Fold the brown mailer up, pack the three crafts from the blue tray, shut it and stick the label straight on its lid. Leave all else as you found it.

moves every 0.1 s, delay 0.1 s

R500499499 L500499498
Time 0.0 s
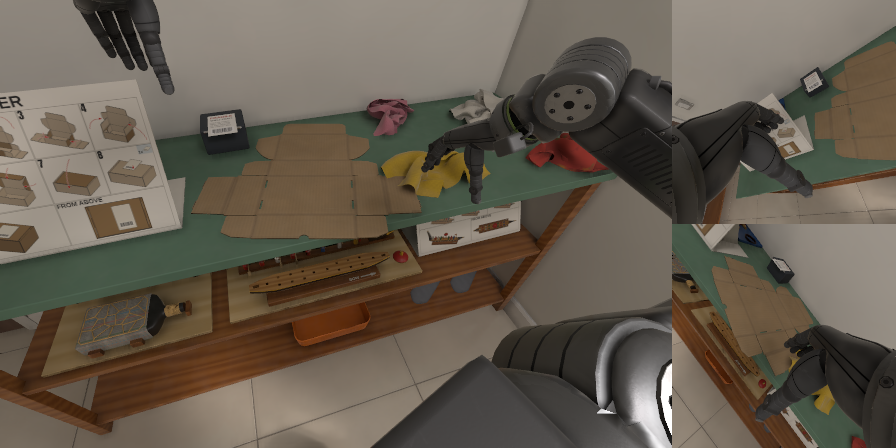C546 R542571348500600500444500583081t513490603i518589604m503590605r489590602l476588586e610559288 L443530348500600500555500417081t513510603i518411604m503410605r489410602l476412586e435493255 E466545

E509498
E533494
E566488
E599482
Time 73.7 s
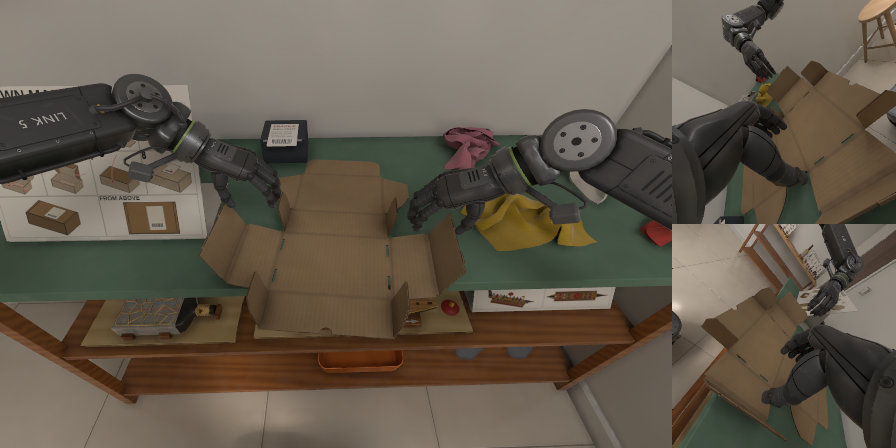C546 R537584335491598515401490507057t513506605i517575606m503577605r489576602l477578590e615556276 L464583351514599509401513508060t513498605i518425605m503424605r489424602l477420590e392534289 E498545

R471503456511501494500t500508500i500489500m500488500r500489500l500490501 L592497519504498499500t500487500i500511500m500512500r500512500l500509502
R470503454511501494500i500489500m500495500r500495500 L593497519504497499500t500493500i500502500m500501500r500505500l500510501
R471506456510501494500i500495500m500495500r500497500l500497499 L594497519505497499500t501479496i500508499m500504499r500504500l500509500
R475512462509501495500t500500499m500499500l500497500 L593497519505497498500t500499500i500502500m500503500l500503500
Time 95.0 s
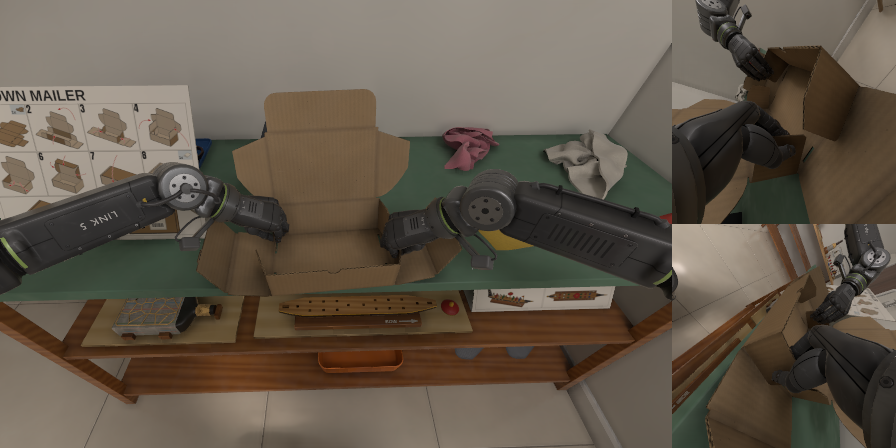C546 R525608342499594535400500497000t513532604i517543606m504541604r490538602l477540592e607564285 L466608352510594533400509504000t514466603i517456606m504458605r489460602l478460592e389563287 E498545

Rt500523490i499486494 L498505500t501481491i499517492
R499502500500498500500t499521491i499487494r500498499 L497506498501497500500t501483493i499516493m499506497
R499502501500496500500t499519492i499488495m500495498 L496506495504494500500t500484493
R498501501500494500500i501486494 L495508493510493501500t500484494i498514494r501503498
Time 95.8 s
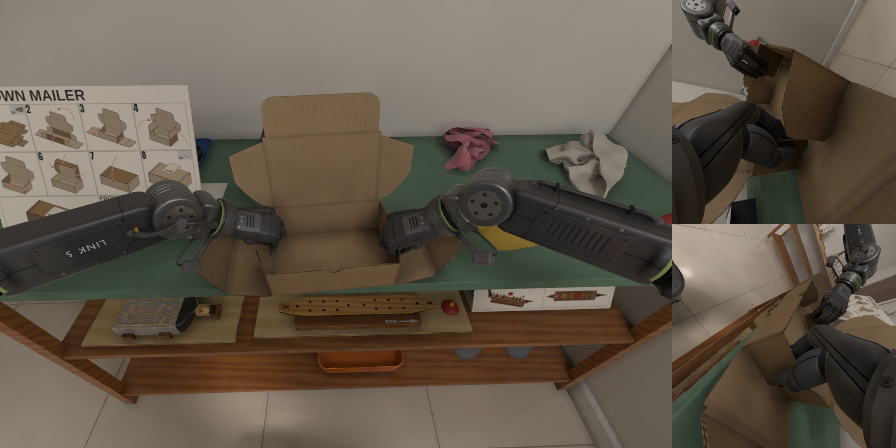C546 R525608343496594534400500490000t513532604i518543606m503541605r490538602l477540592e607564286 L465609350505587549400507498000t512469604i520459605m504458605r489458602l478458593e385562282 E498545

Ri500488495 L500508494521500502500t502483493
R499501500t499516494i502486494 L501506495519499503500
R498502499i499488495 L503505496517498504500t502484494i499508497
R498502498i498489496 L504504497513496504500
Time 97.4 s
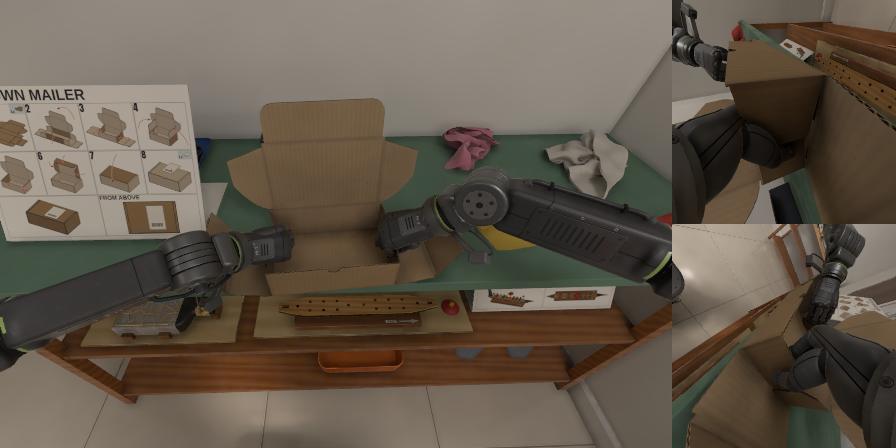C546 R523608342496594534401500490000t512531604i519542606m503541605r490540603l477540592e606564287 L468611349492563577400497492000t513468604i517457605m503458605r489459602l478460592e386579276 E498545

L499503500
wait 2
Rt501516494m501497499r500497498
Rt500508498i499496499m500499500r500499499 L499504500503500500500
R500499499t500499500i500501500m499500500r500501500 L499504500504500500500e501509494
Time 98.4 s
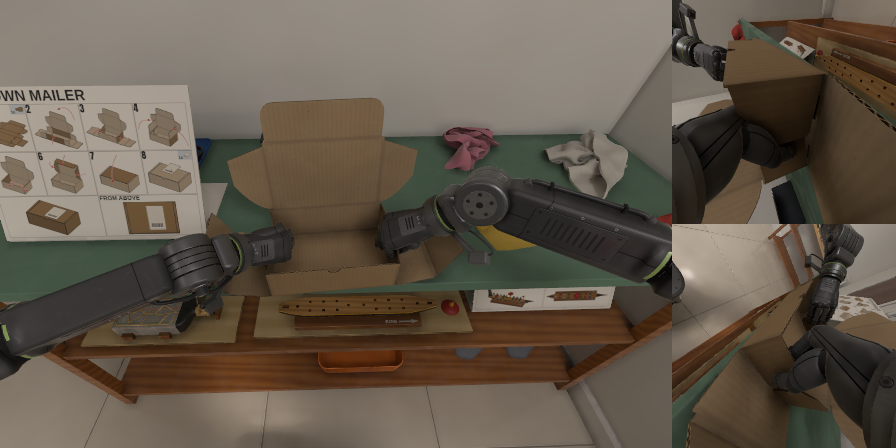C546 R523608342496594534401500490001t512528605i519542606m503542605r489541602l477541592e606564287 L468610349492561579400497492000t513468604i518457605m503458605r489459602l477460592e386581274 E498545

R500479499t500491499i501514499m500510500r500509500l500515501
R501464500t500487500i500517500m500513500r500517500l499517500
R506450501498500501500t500483500i499519498m500517500r500521500l501519500 Lr500501500l502502499
R514446504496499503500t500489500i499513499m501514500r500515500l501510500
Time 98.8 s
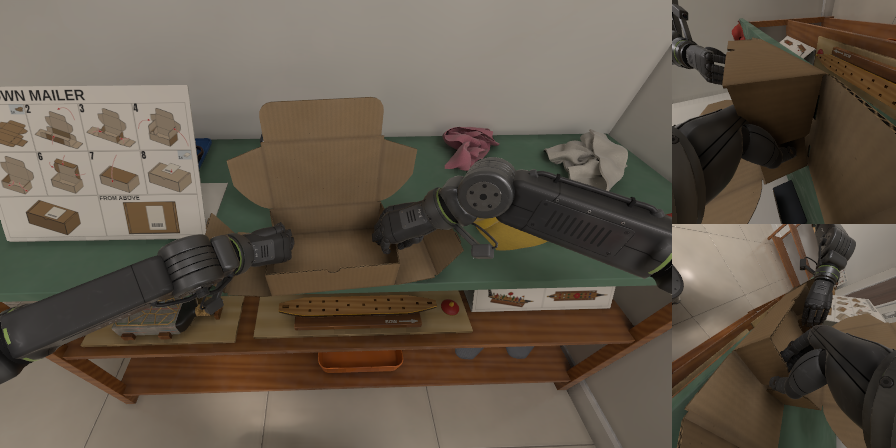C546 R523602342496594534401500490018t512521604i519553606m503552605r489550602l476554593e606562287 L468610349492560579400497492000t513468604i519457605m503458605r489459602l477460592e386582274 E498545

R534455509490498507500t500496500r500508500l501509499
R554470514485497511500t500501500i500502500e511493488
R569484517481496514500l500503499e510499488
R576493518481496516500e507502491
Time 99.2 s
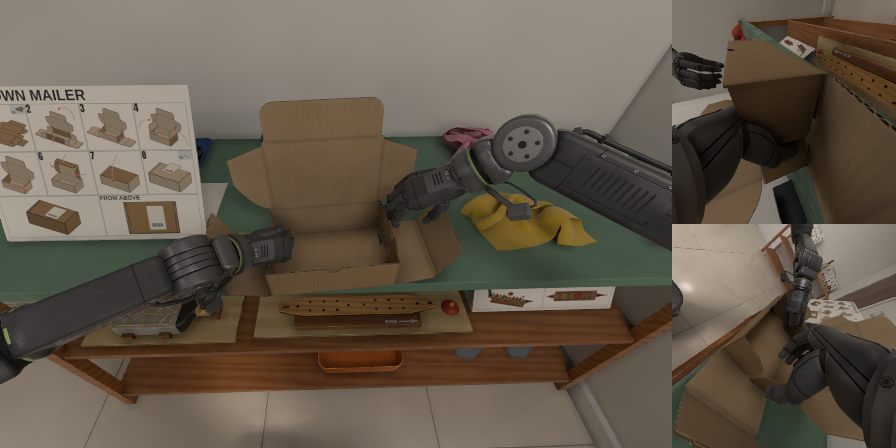C546 R532588345490596526401493488041t512512604i518566605m504565605r489566602l477567592e608558285 L468610349492560579400497492000t513468604i519457605m503458605r489459602l478460592e386582274 E498545

R574506516484497516500e505504492
R568518512489497515500e503506494
R549532508494498513500e500511498
R530543504497499510500
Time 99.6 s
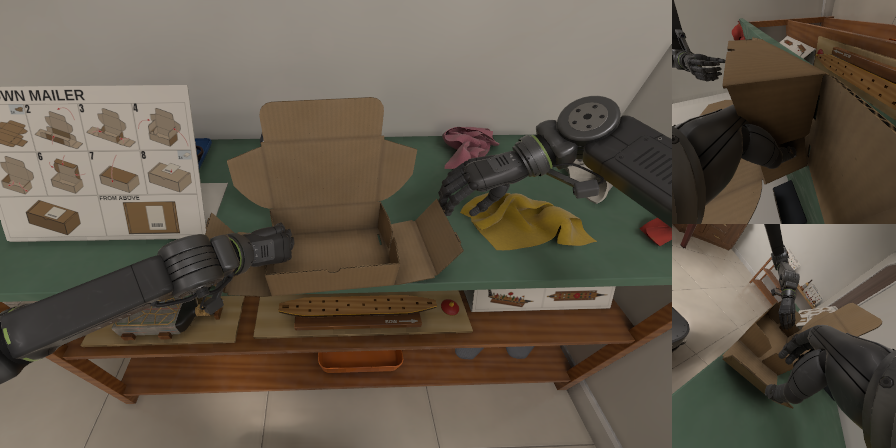C546 R554588349473596507404474487040t513513604i518566605m504566605r489566602l477567592e610559282 L468610349492560579400497492000t513468604i519457605m503458605r489459602l478460592e386582274 E498545

R512548501499500507500
R502547500499500504500
R498533499
R498519499500500501500
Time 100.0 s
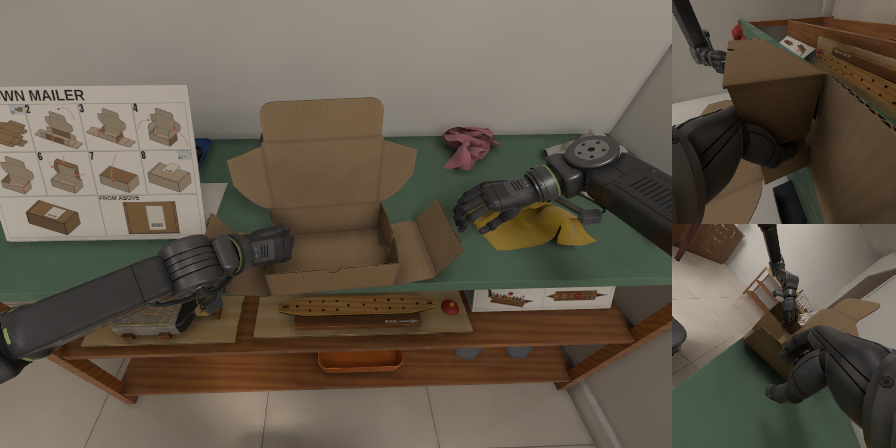C546 R561602350463593504408464487040t513513604i518566605m504566605r489566602l477567592e609564282 L468610349492560579400497492000t513468604i519457605m503458605r489459602l478460592e386582274 E498545

hold
hold
hold
hold
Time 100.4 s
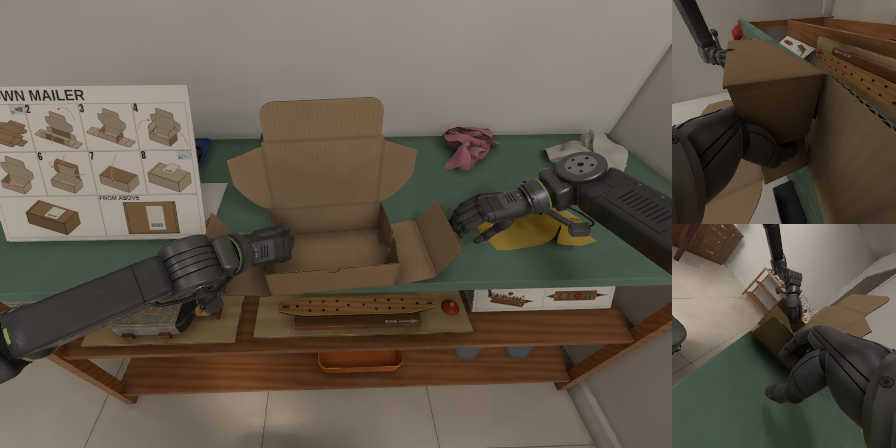C546 R561606350462592504408463487040t513513604i518566605m504566605r489566602l477567592e609567282 L468610349492560579400497492000t513468604i519457605m503458605r489459602l478460592e386582274 E498545

hold
hold
R498499500
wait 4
R491508499
R483516498
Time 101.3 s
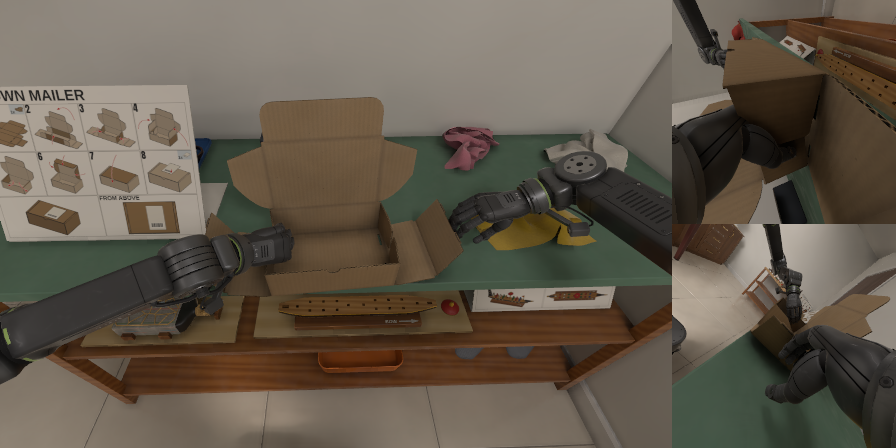C546 R561606350462592504408463487040t513513604i518566605m504566605r489566602l477567592e609567282 L468610349492560579400497492000t513468604i519457605m503458605r489459602l478460592e386582274 E498545

R473520497499500504500
R470517496499499508500
R475508497499499512500 Lt501485494i498511496m501504498l502503499
R483500498499499516500e493511504
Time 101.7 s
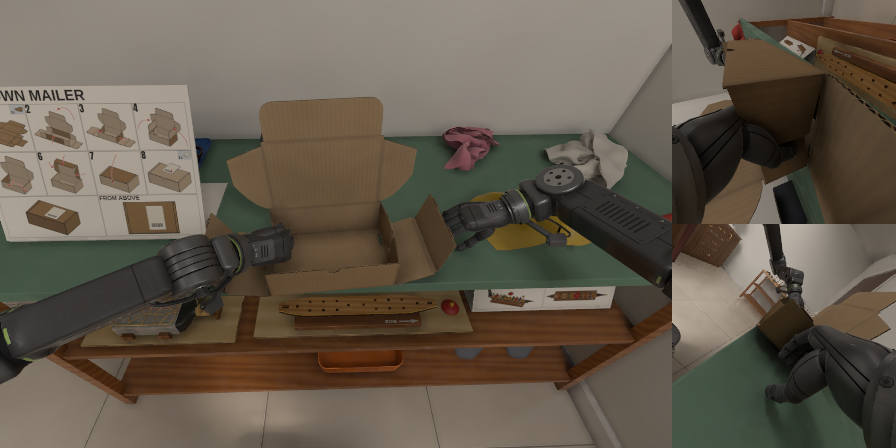C546 R553612349457590503410458487040t513513604i518566605m504566605r489566602l477567592e607570283 L468610349492560579400497492000t513468604i519457605m503458605r489459602l478460592e386582274 E498545

R488494499498499517500
R490491499498499518500m500501501
R487487499498498516500
R485485498499499513500
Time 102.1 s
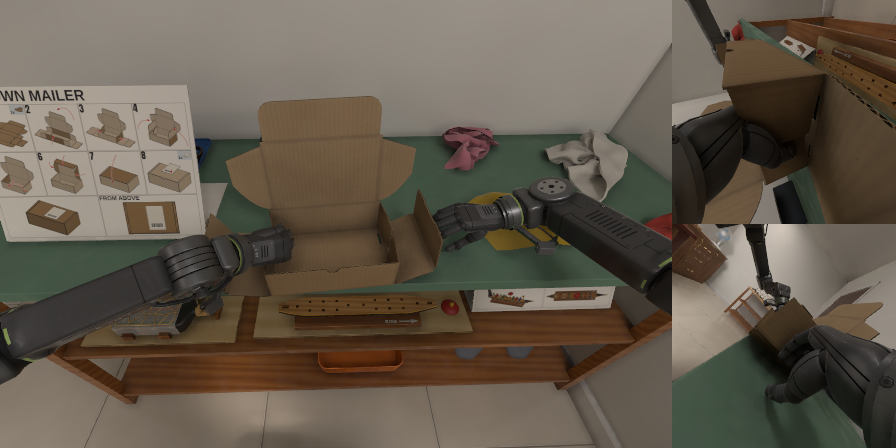C546 R548610349441581501420442487039t513513604i518566605m504564605r489566602l477567592e605573284 L468610349492560579400497492000t513468604i517457606m504458605r489459602l478461592e386582274 E498545

R482482498
R479481497m499502500
R475481497m499503500
R471482496
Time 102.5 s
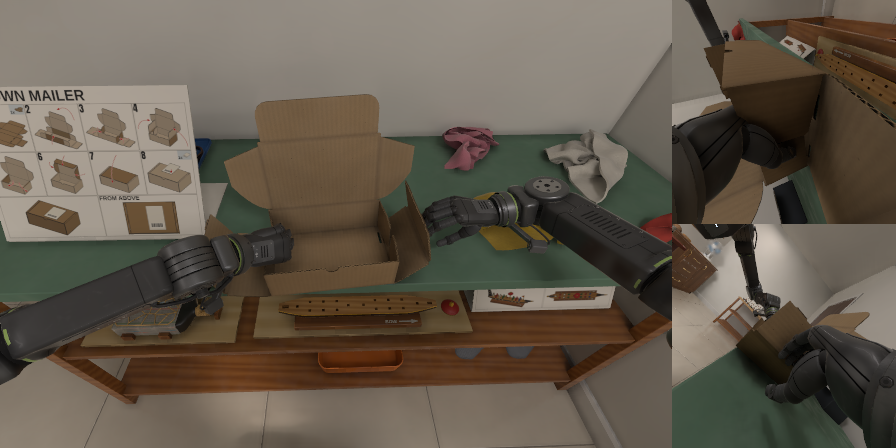C546 R543604349434575500425435487038t513513604i518565605m503564605r489566602l477567592e604575284 L468610349492560580400497492000t513468604i517457606m504458605r489459602l478461592e386582274 E498545

R467484496
R463486496m500503501
R459489495500500499500
R457492495500500497500
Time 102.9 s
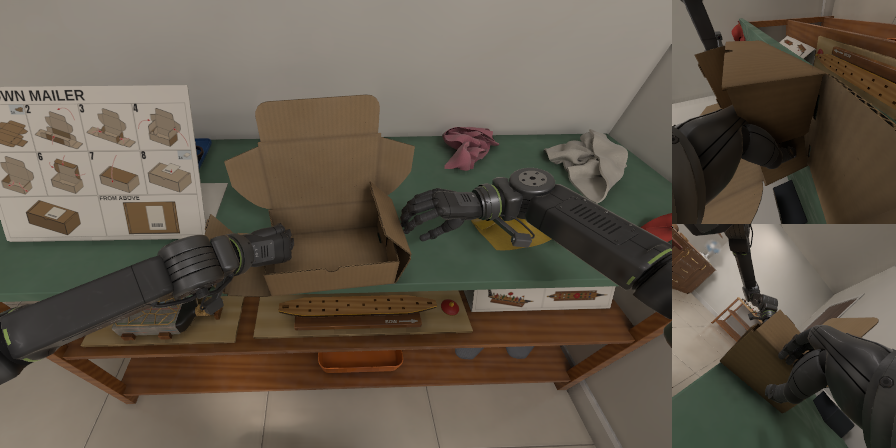C546 R533600348434575500425435487040t513513604i518565605m503566605r489566602l477567592e604574285 L468610349492560580400497492000t513468604i517457606m504458605r489459602l478461592e386582274 E498545

R463497494501501491500
R471502493502501484500
R476504494503502475500i499506501m501506501 Lt502483494m500501499r500501500l498499500
R480505496504503469500i499511502 Li499510496m499500500l499499500
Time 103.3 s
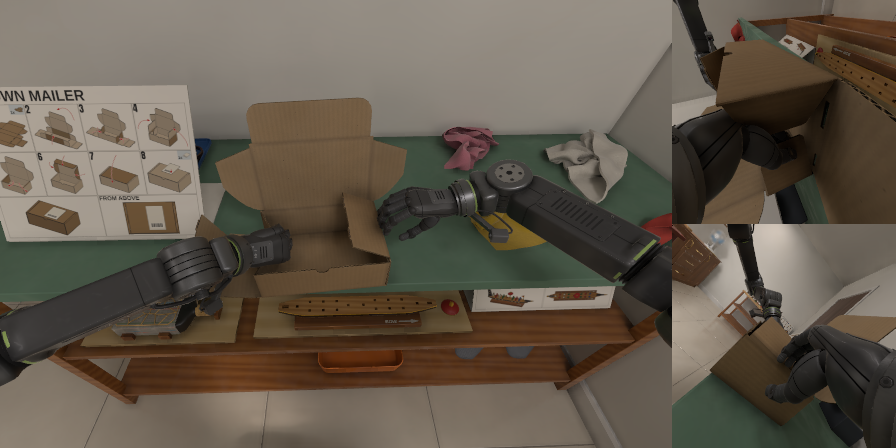C546 R522598346443582501419444487034t513513604i518557604m503563605r489566602l477567592e602573287 L467611349491559580400497491000t513470604i517457606m504460604r489460602l479463591e386583273 E498545

R484510499507504469500i500515503m500502500
R487515501511504472500i500519504m500499500
R491519503516504478500i501522504m500498500 Lt502482493r501501499l499499500
R493523505520504483500i500526504m500498500
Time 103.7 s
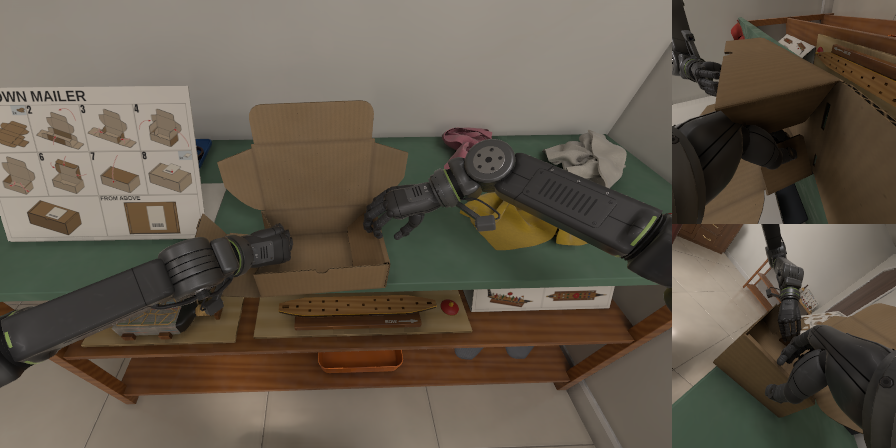C546 R519599346471595510405473487033t513513604i517551601m504567605r489566602l477567592e601565292 L467611350491559580400497491000t513470605i516457606m503459605r489460602l478462591e386583274 E498545

R495528508522504487500i500529504
R496533510522504489500i500531505
R497536513521504491500i499534505 L501504501501501500500
R499537513518503493500i500536508e501505498
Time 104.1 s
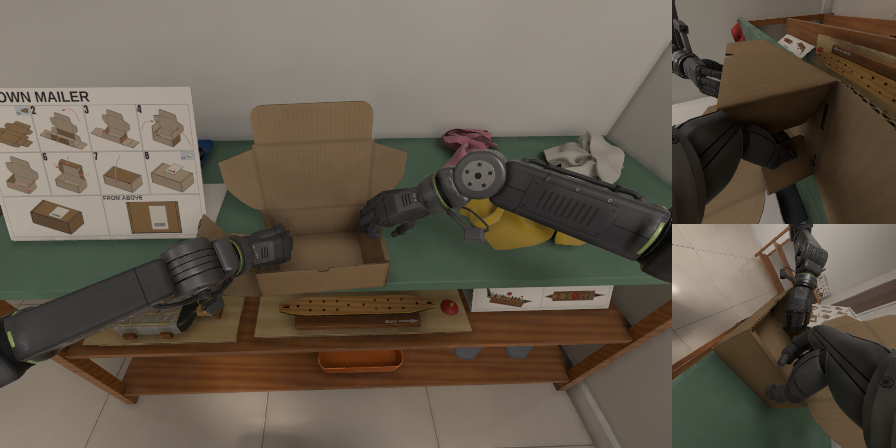C545 R518600348484593534402488486031t513513604i517548594m504566605r489566602l477568592e603561293 L468611351491558581400497491000t513470604i516457606m503459605r490461601l477461591e387583276 E498545

R501502504498500501500t500501500i500537513m500499500r500499500l500499500 L501503505499500500500t501482493r500499500
hold
Ri500536519
Ri501498502
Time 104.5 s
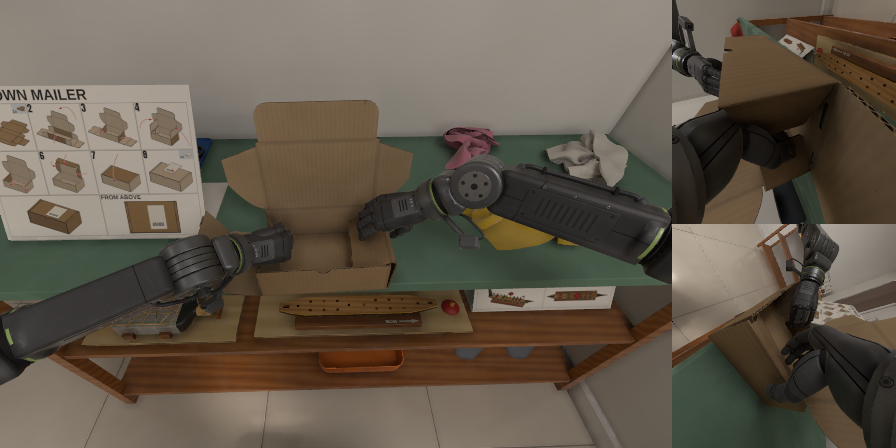C546 R518602348485592536401489487046t513514604i517580605m503565605r489565603l477567592e603560290 L468611350491560579400497491000t512469604i516457606m503459605r490460601l477461591e386582274 E498545

Ri500484501 L498502499502500500500
Ri500484501
hold
Ri500494500
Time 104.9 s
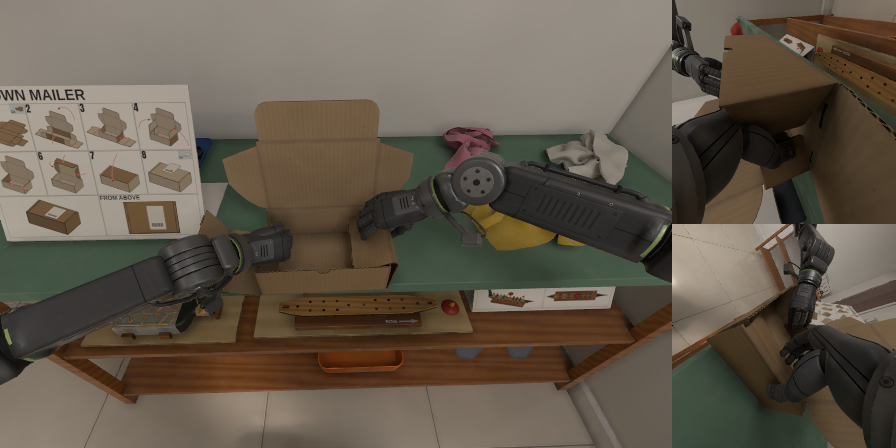C546 R518601347484592535402488487040t513514604i517569606m503565605r489565603l477567592e604560290 L467611350491560580400497491000t512469604i516457606m503458605r490460601l477460591e386582274 E498545

Ri500494499
Ri500493499
hold
Ri500494499
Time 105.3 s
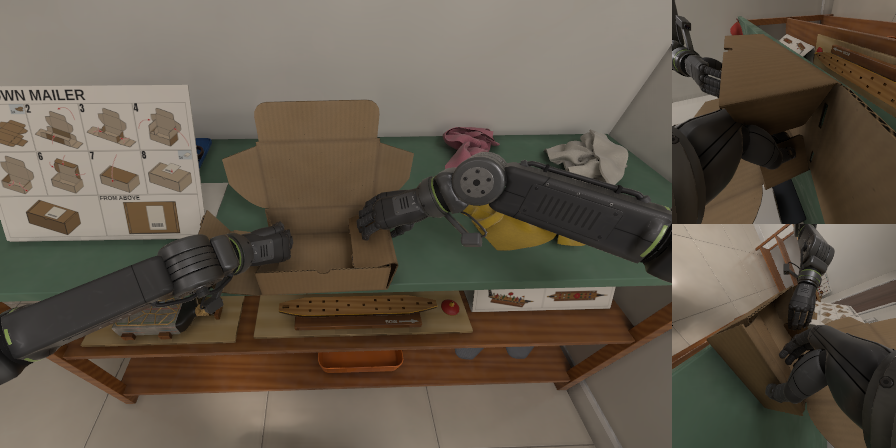C546 R518601347484592535402488487039t513514604i517566605m503565605r489565603l477567592e604560290 L467611350491560580400497491000t512469604i516457606m503458605r490460601l477460591e386582274 E498545

hold
Ri501494499
hold
hold
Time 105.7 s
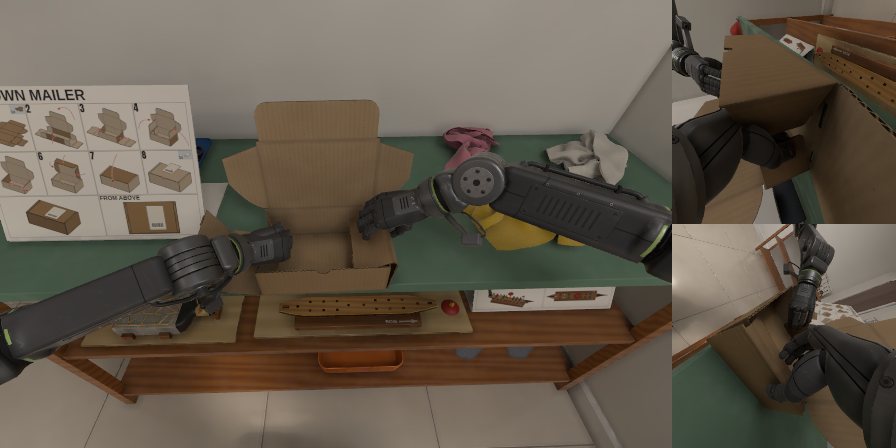C546 R518601347484592535402488487038t513514604i518565605m503565605r489565603l477567592e604560290 L467611350491560580400497491000t512469604i516457606m503458605r490460601l476460591e386582274 E498545

Ri500495500
hold
R500500497497500501500t500499500i500496500m500501500r500501500l500501500 L501504500
R500498493490501505500 L501506500
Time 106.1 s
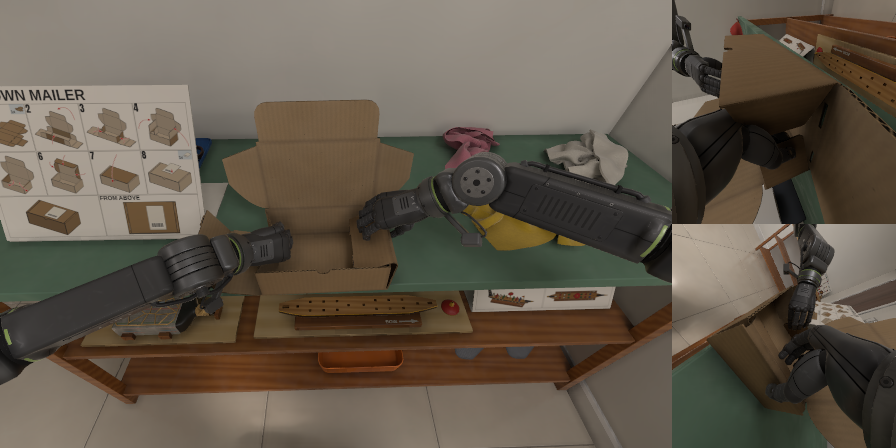C546 R518601347484592535402488487038t513514604i518565605m503565605r489565603l477567592e604560290 L467611350491560580400497491000t512469604i516457606m503458605r490460601l476460591e386582274 E498545

R499496489486501509500 L500508500e503509496
R498495490486500512500 L500509500e503512494
R496496494489498512500i500499500 Le503512494
R495498497493498510500i500501501 Lt503483493m501504497
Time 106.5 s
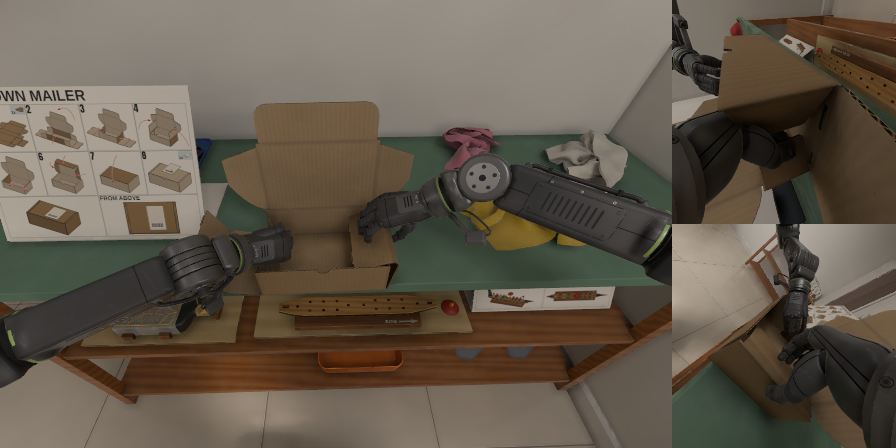C546 R517600344476594522403478490039t512512604i518561605m503566606r489566602l477567592e604562290 L468611350491560579400497491000t512469604i516457606m503458605r490460601l477460591e387584274 E498545

R494500499495499505500i500502501
R495503499498500500500t501502500i500503500
R495505500500501495500t501503500i500503500
R496508500504502491500
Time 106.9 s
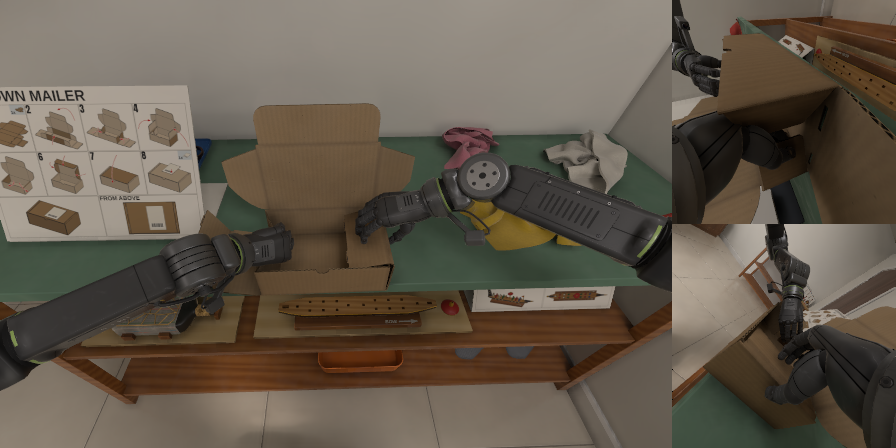C546 R515600344471594517405472490040t512512604i518564606m503566606r489566602l477567592e603564290 L468611350491561579400497491000t512468604i516457606m504459604r490460601l477461591e387585273 E498545

R496509501507503490500t501503500
R497511502510503490500
R497509502510502492500
R498506502508501494500
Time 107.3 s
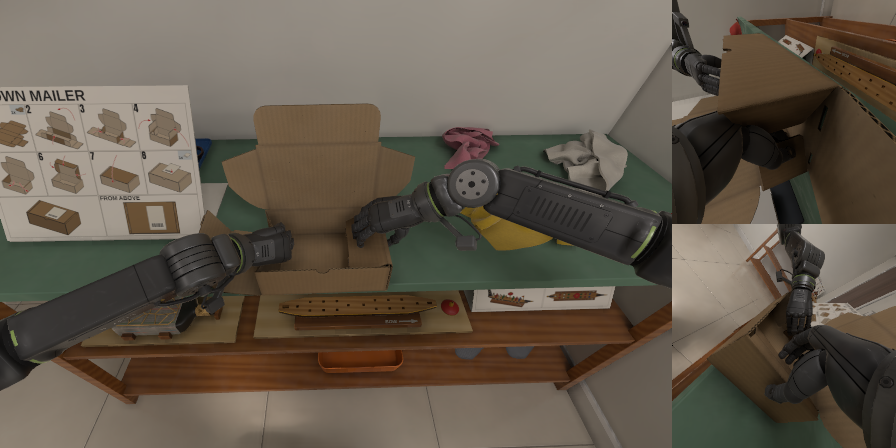C546 R515603345481595525402483491040t513513605i518566606m503566606r489566602l477567592e602562291 L468611350491561579400497491000t512468604i516457606m504459604r490460601l477461591e387585274 E498545

Rt500502500i500500499
hold
hold
hold
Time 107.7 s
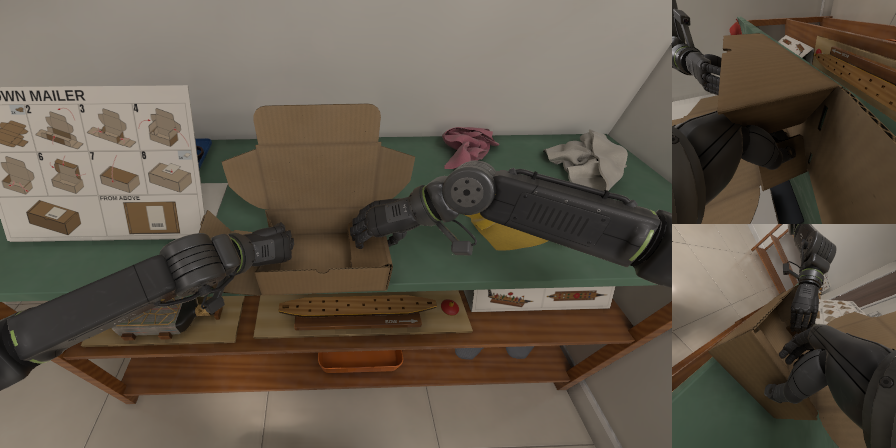C546 R515604345485594530401487491040t513513605i518566605m503566606r489566602l477567592e602561291 L468611350491561579400497491000t512468604i516457606m504459604r490460601l477461591e387585274 E498545

R500505501505501498500i499501501m500498500r500498500l500498500
R502510502510502495500t499501500m500495500r500494500l500495500 L498506500t504474487i500516492m500506497e502510493
R503513503514503494500t499500500m500495500l500494500 Lt506465479i500521488m501509495r500502499l501500500e503512492
R503512503514503494500i500499500m500494500r500494500l500495500 L499505500t506464478i499522488
R503510503513503495500t500507499i501496499m500498499r500498500l500498500
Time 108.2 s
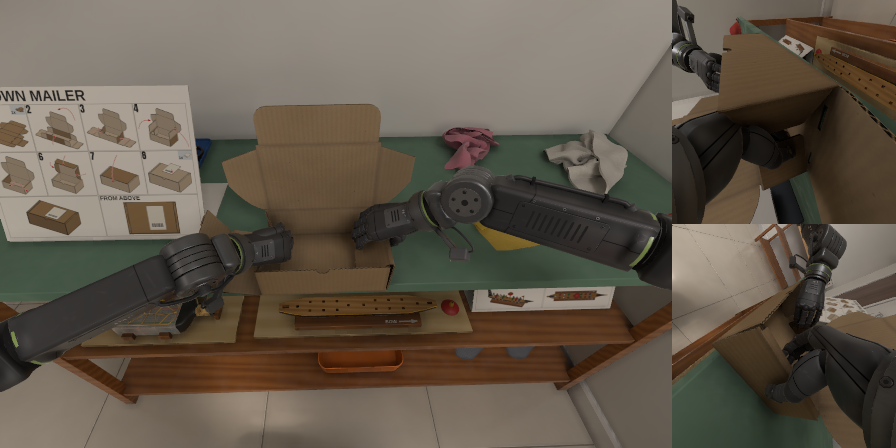C546 R515607346489592538401492492039t513513605i517567606m503562606r489561603l477563592e603561291 L467611350491561579400497491000t513467603i517457606m502459604r490460601l477461591e387586273 E498545

R503507502510502497500t501509499 Lr500502499
R503505501506501498500t501509499i500496499m500498499r500499500l500499500
R504503500t500506499i500496500r500498500l500498500
R504502500t500505499i500495500m500497500l500497500
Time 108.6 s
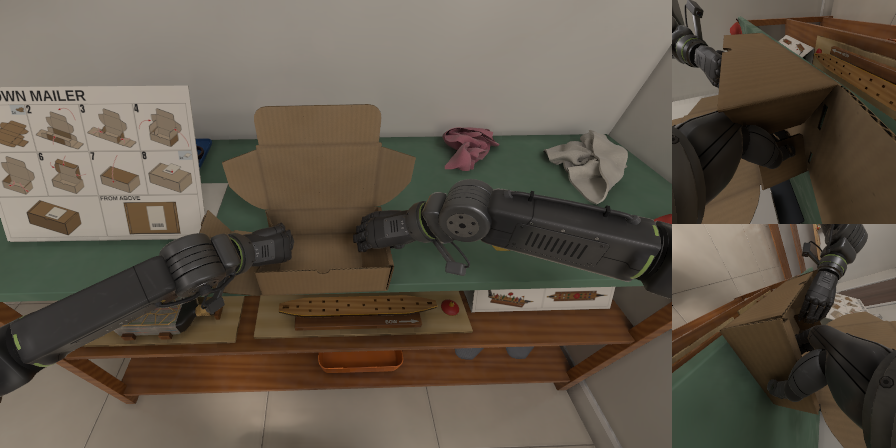C546 R517609347494587549400497493030t513520604i518564605m503561605r489559603l477561592e604562289 L468611350491561579400497491000t513467603i518456606m502459604r490460601l477460591e388587273 E498545

R504501501t500505499i500494500m500496500r500498500
R504500501t501506499i500494499m500495499r500498500l500497500
R505500500t501507499i500494499r500498500
R505500500t501508498i500494499m500495499r500497500l500497500
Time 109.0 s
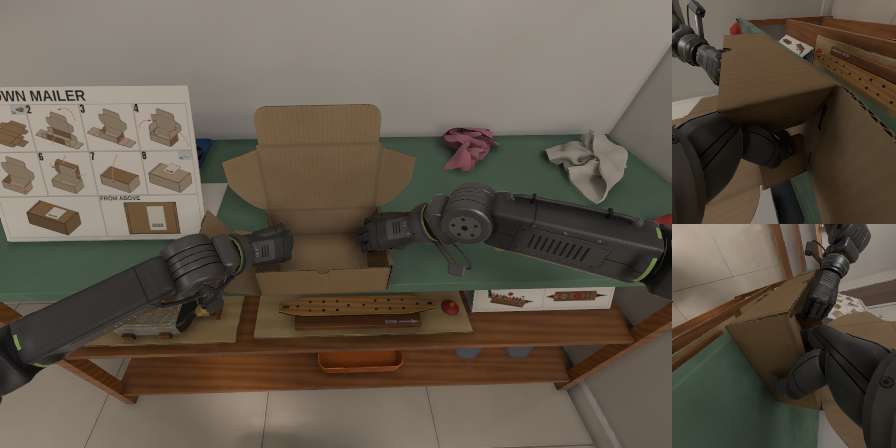C546 R518610347494587550400497493021t513525603i518560605m503558605r489556602l477558592e604562289 L468611350491561579400497491000t513467603i518456606m502459604r490460601l477460591e388587272 E498545

R504500500t500508498i499494499m500495499
R503500500t500507498i499494499m500494499r500497500l500498500
Rt500507498i499492498m500493498r500496499l500498500
Rt500508498i500491498m500492498r501495498l500498500
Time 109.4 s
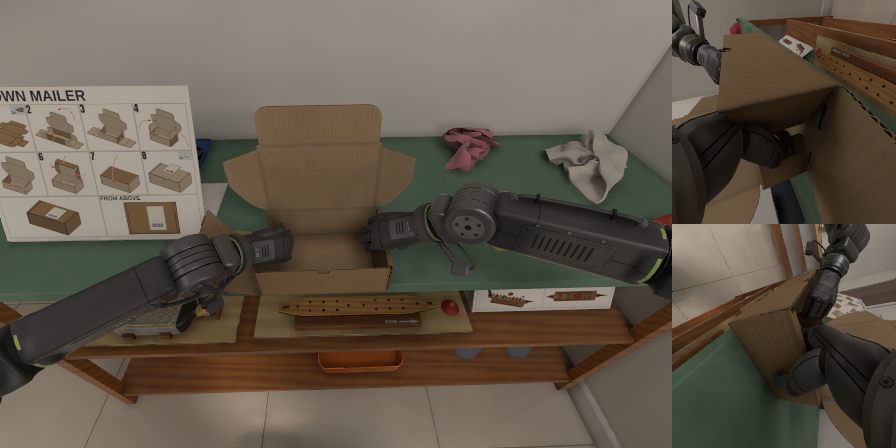C546 R519610347494587550400497493013t514531602i517557605m503556605r489555603l476555592e605562288 L468611350491561579400497491000t513467603i518456606m502459604r490460601l477460591e388587273 E498545

Rt500509497i500490498 L499505500
Rt500510497m500492498l501498500 L499504500
Rt501512495i500489497m501491497
Rt501513495m501490497l500498500
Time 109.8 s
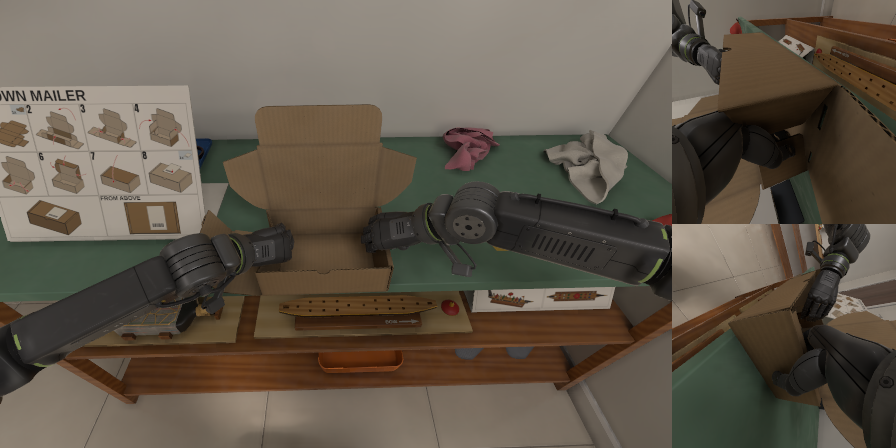C546 R519610347494587550400497493011t513531602i518556605m503555605r490553602l477553592e605562288 L468611350491561579400497491000t513467603i518456606m502459604r490460601l477460591e388587273 E498545

Rt501515494i499488497 L499503500
Rt501516494m500490497
R502501500t501517493i499487496m500489496l500499500
Rt501518492i500487496m500489496l501498500
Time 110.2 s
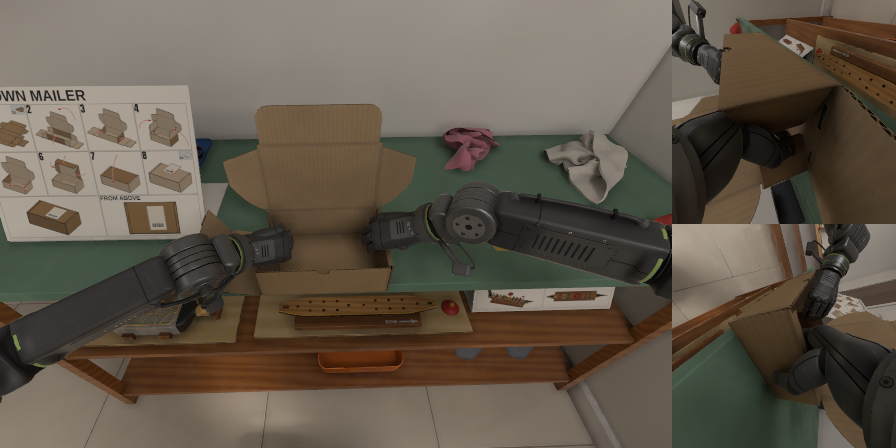C546 R519610347494587550400497493009t514532602i517554605m504553605r490553602l477552592e605562288 L468611350491561579400497491000t513466603i518456606m502459604r490460601l477460591e388587272 E498545

R501502500t501519491i500486495m500488496r500496499 Li498523487r501503499
Rt502520491l501497499
R500502500
Rt502522489i499487495m501489495l501497499
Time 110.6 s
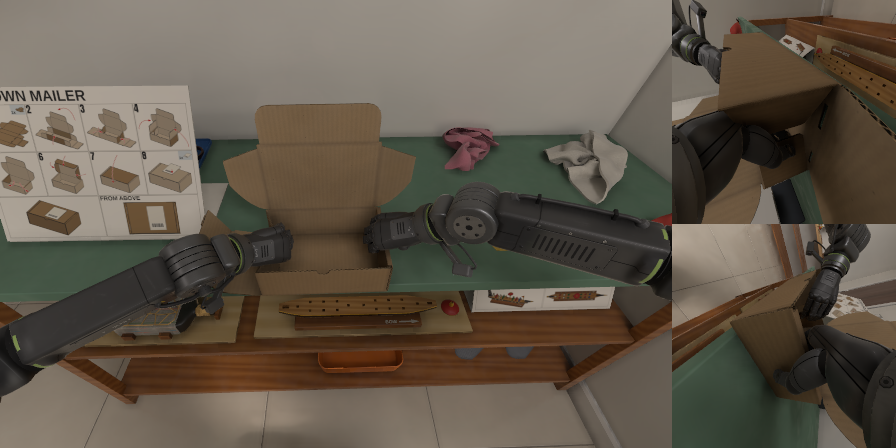C546 R520610347494587550400497493004t513534602i518551604m503551605r490551602l477551592e605562288 L468611350491560579400497491000t513467603i517457606m502459604r490460601l477460591e388587272 E498545

Rt503523488i499486495m501488495r500497499
Rt503524487
Rt503525486i499485494m500487494
Rt503526485r500496499
hold
R500502500500499502500t503523488i499487495m501489495r500497499
R500502500500497506500t502516493i499491497m502491496l501498500
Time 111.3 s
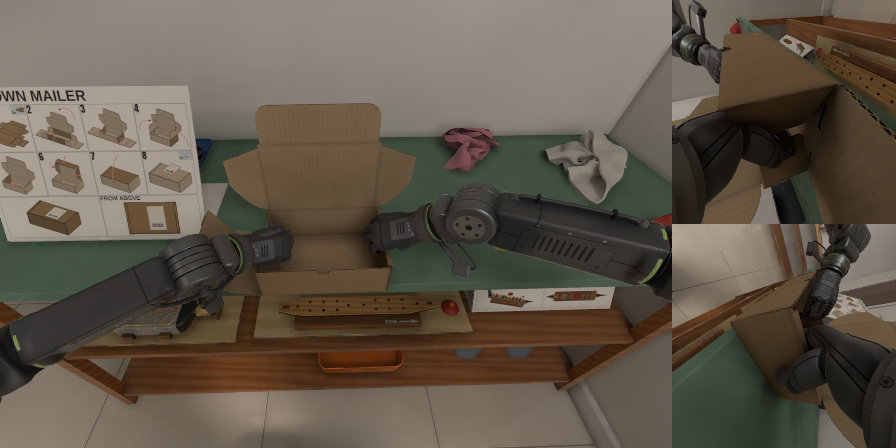C546 R519610347494587550400497493003t513534602i518550605m502550605r489551602l477551592e605562288 L468611350491560579400497491000t513467603i517457606m502459604r490460601l477460591e388587272 E498545

R500503499499495510500t501512496i499493498m502492497r501498499
R501505499499494511500t500509497i499495498m501493497
R501506500499495510500t500507498i499497499m500494498r500499500 Lt505466479r501504498
R501508500t501506498i500498499r500501500
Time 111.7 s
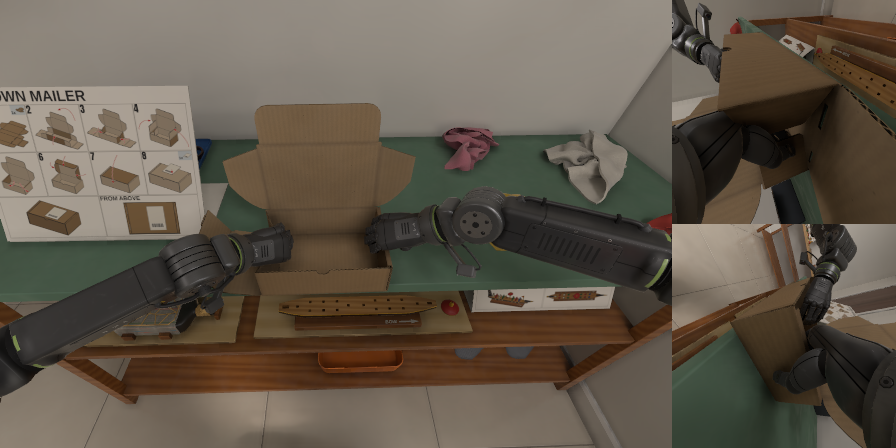C546 R519610347483586549402488488005t512533603i518550605m504550605r490551602l477551592e606563286 L467611350491560579400497491000t513467603i517457606m502459604r490460601l477460591e388587272 E498545

R500510500t501505499i500499500m500495498
R500511500t501505499
R500511500t502504499i500499500m500496498
R500510500l501498499
